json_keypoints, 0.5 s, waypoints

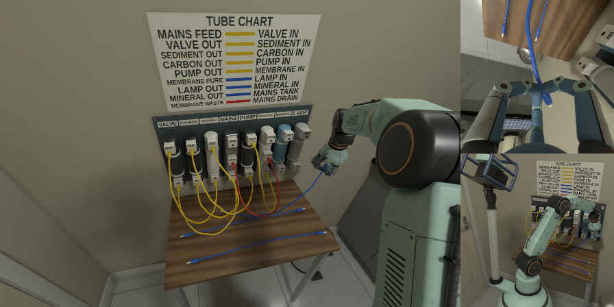R 526 -261 1071, 15 -12 -98, 98 -13 16, 1, tips 0 1 131, 10 11 132, -8 4 131. Base. Head -8 36. Camera 59 198 1547, 80 -11 -59, -14 -99 0
{"arm": {"points": [508.4, -246.4, 1189.0, 516.0, -259.5, 1069.5, 536.3, -262.1, 1072.9], "thumb": [0.0, 0.7, 130.8], "index": [10.2, 10.8, 131.5], "middle": [-8.4, 4.4, 130.7]}, "base": [0.0, 0.0, 0.000], "head": [-0.142, 0.628]}

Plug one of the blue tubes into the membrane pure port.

{"arm": {"points": [507.1, -248.6, 1318.7, 503.8, -263.8, 1196.9, 553.2, -249.4, 1204.9], "thumb": [0.0, 25.1, 103.3], "index": [-21.3, -12.6, 89.9], "middle": [21.2, -11.9, 91.8]}, "head": [-0.140, 0.629]}
